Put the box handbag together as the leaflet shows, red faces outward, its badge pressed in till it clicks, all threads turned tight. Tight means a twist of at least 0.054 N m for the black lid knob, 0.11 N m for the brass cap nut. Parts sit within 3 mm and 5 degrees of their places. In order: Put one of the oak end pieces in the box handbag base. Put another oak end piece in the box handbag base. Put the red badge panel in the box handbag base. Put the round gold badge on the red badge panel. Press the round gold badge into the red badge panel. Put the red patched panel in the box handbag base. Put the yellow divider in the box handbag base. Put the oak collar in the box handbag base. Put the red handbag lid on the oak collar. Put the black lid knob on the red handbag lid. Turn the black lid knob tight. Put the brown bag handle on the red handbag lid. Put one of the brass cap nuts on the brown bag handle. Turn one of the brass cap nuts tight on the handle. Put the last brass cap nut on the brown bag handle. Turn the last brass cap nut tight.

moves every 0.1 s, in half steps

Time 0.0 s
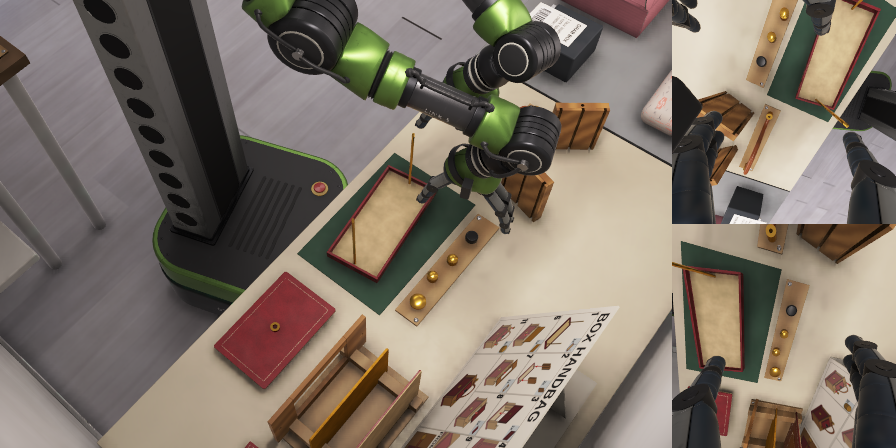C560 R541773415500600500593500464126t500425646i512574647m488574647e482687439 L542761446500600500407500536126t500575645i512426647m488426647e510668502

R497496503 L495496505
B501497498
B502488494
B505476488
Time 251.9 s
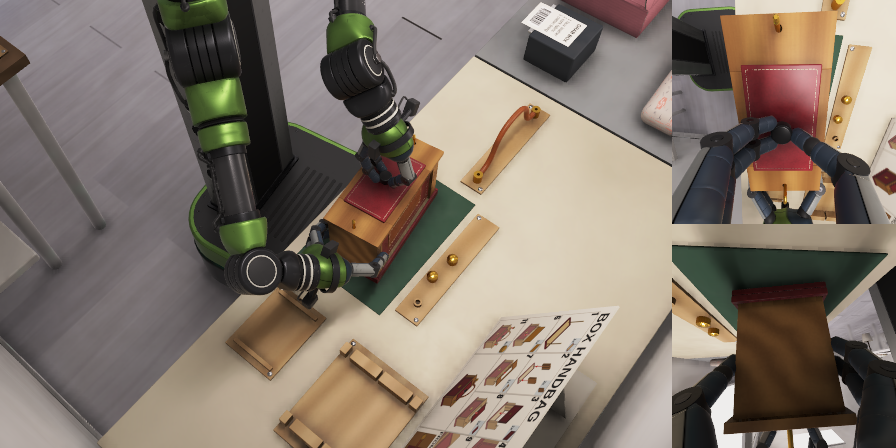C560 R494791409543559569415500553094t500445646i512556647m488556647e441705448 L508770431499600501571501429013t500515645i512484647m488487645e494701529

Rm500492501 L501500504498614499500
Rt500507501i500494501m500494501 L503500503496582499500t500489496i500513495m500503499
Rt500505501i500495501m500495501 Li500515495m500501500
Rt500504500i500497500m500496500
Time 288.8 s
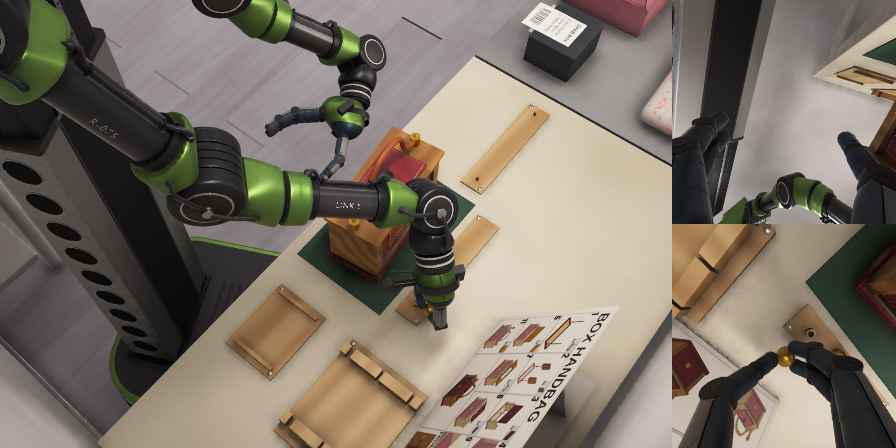C560 R526797380500600500479500598010t500486645i512513647m488513646e446701385 L469780452425508435565521427120t500569645i512432647m488432647e442709488

hold
hold
hold
hold
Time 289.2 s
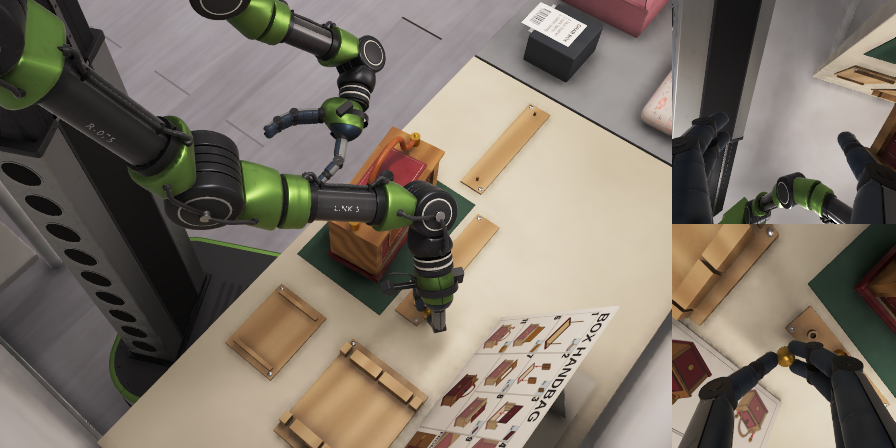C560 R525797379500600500479500598010t500486645i512513647m488513646e446701385 L468780451425508435565521427120t500569645i512432647m488432647e442709488

hold
hold
R491478507500492500500 L504500513503484495500
R485454513500480500500 L511500532506468490500
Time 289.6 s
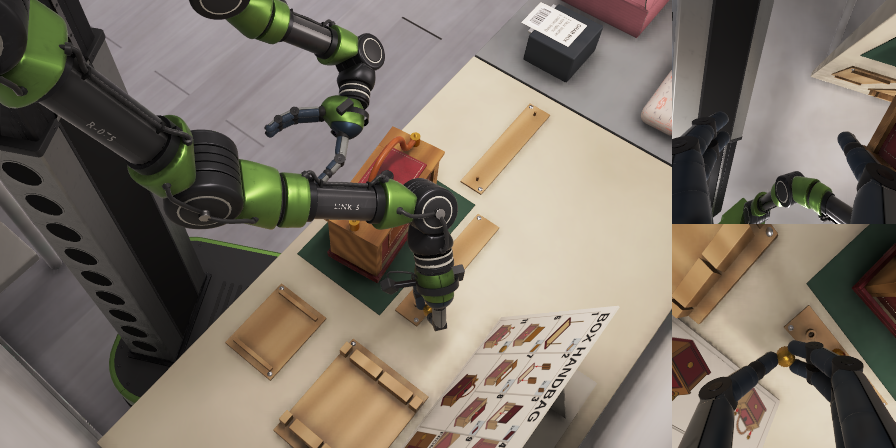C560 R525795380500600500477500597010t500486645i512513647m488513646e445701385 L469780452427509432568521430120t500569645i512432647m488432647e441709488

R473422524500466500500 L521500554510446485500
R465400532500456500500t500506499i500491497m500494498 L532500570513432480500
R459388538500446500500 L546500585518428476500
R456384543500440500500 L564502594524432473500
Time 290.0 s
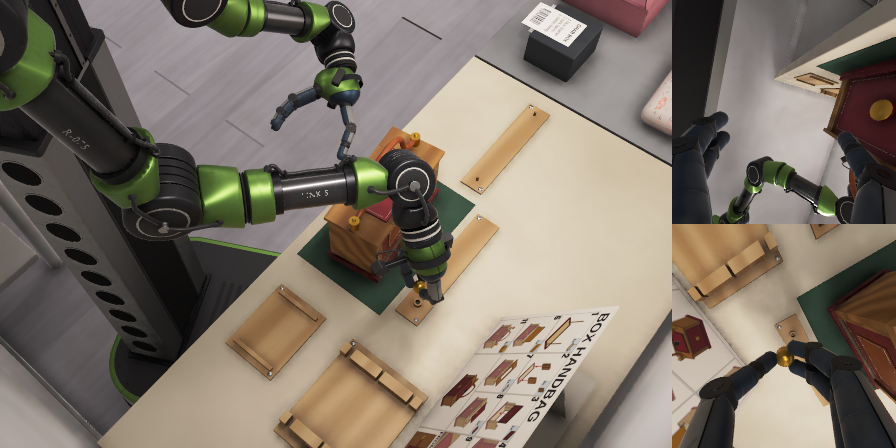C560 R521782385500600500457500590010t500485646i512512647m488512646e431706384 L474781461454520414588517456120t500569645i512432647m488432647e430709484

R455390546500436500500t500508497i500493497m500496498 L587504590529452471500
R453400548500432500500 L606506581533474470500
R451414549500430500500 L623508555533498470500
R451428549500430500500 L633506529533516470500
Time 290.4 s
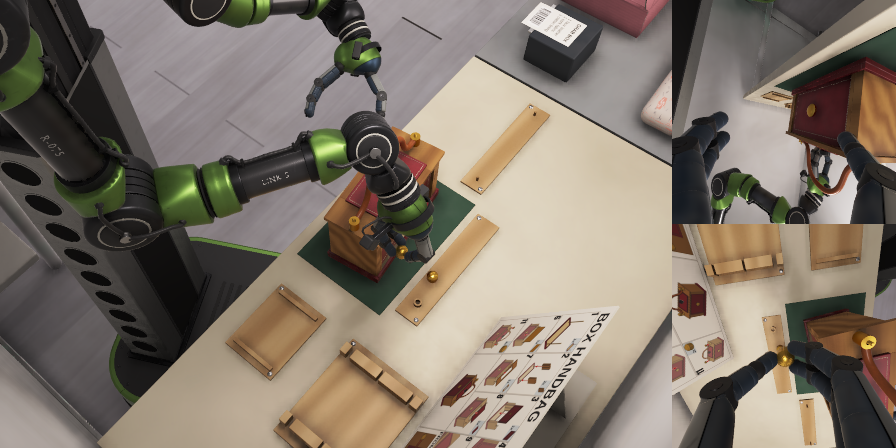C560 R513764393500600500424500565010t500485645i512513647m488512646e417708382 L494783475476543413597505476120t500569645i512432647m488432647e432709484

R449446549500430500500 L636506495528528474500
R451462549500430500500 L635506469523536479500
R449480549500432500500 L628506446519538484500
R451496549502432501500 L620504431514536490500
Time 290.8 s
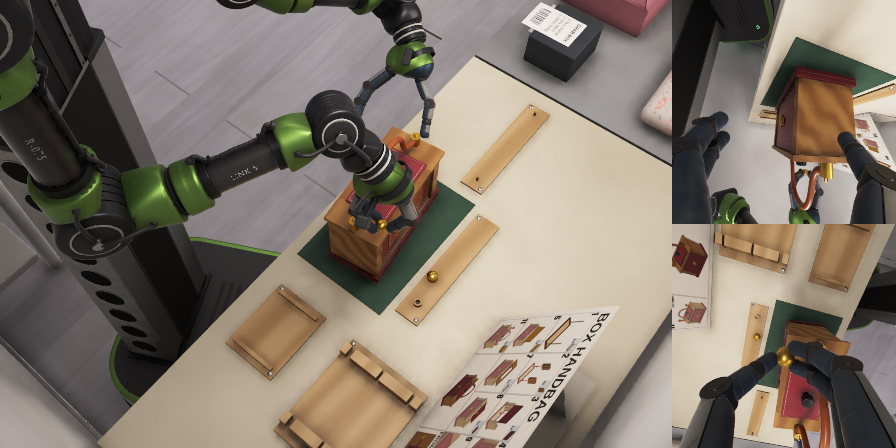C560 R505758402500600499405501530010t500485645i512513647m488512646e408709379 L515784471465556425590499457120t500569645i512432647m488432647e448708492

R451512549502432501500 L599504431509530495500
R451526547502432499500 L576502439506524500500
R456534543502438499500 L545500460
R460536536502450499500 L521498478
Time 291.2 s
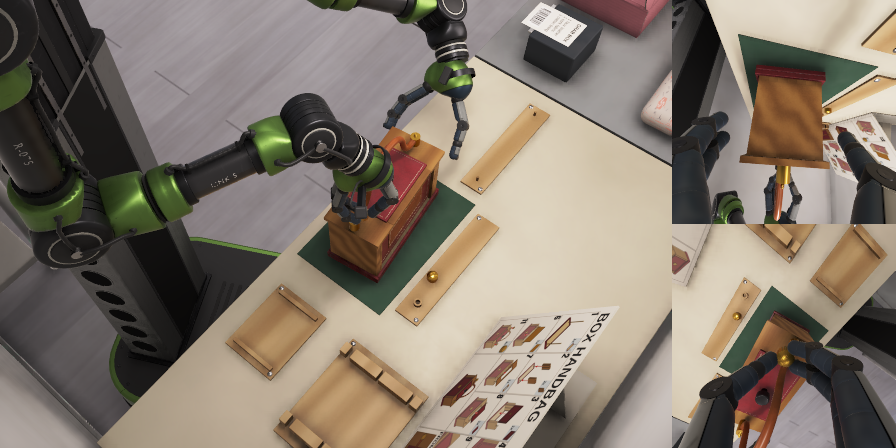C560 R498762409500600499400500494010t500485645i512513647m488512646e400708376 L527785462456559432584501446120t500569645i512432647m488432647e467703494

R473526524502466499500 L504498493500502500500
L499498498
hold
hold
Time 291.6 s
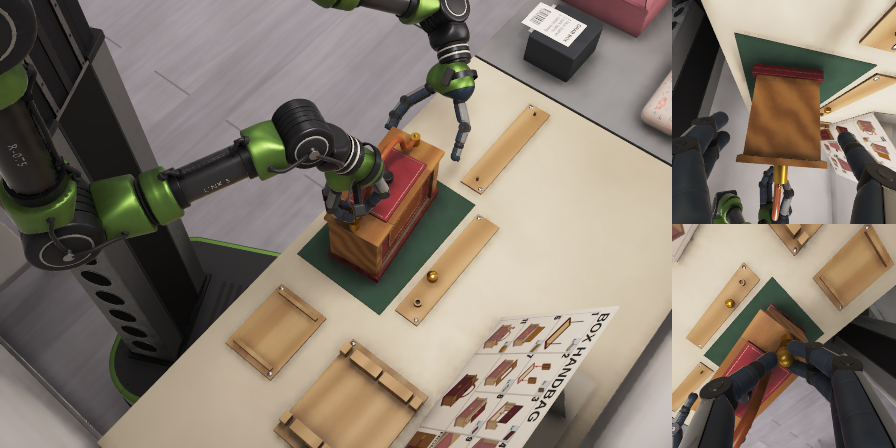C560 R495765412500600500402500483010t500485645i512513647m488512646e398708375 L528785462456559432584500445120t500569645i512432647m488432647e469702494

R498500499
hold
hold
hold
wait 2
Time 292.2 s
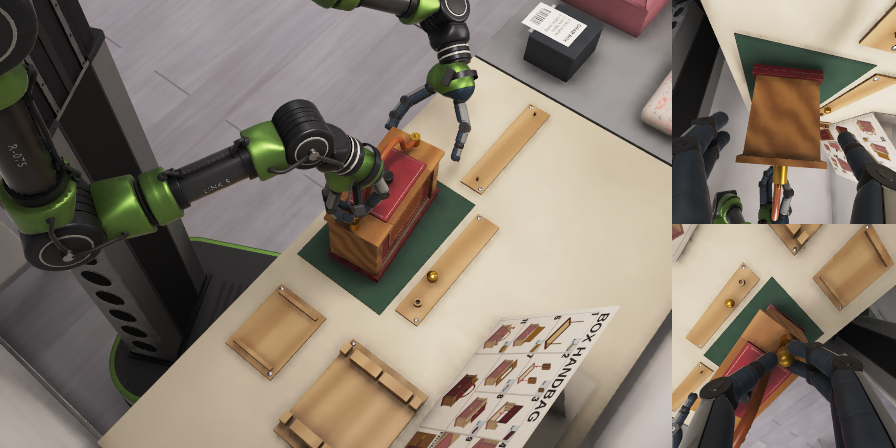C560 R495765412500600500402500483010t500485645i512513647m488512646e398708375 L528785462456559432584500445120t500569645i512432647m488432647e469702494

hold
hold
R497502497
R494504493498500501500
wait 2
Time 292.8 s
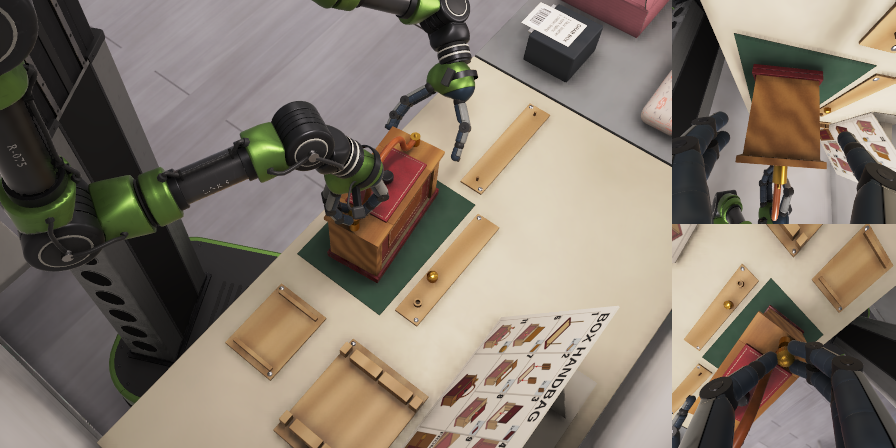C560 R495765411500600499402500483010t500485645i512513647m488512646e398708375 L528785462456559432584500445120t500569645i512432647m488432647e469702494

hold
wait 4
R498502499
R499504498502502499500
R499508496
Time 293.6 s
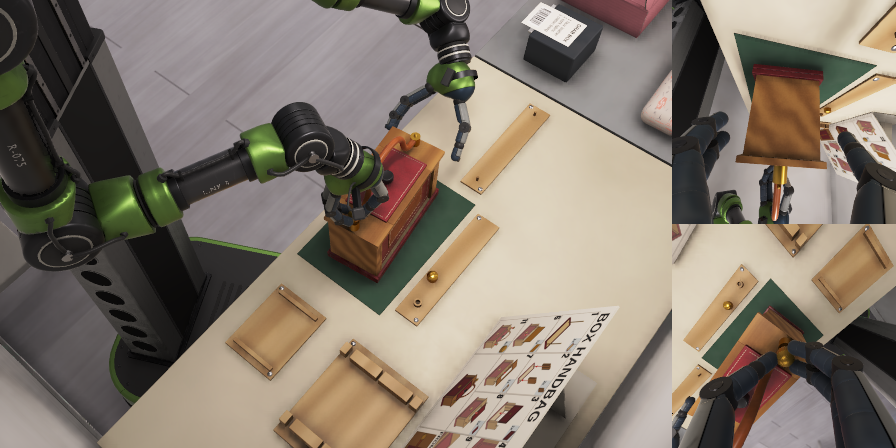C560 R495766411500600499401500483010t500485645i512513647m488512646e397708375 L528785462456559432584500445120t500569645i512432647m488432647e469702494

R498508499
R498508499
R498508499
hold
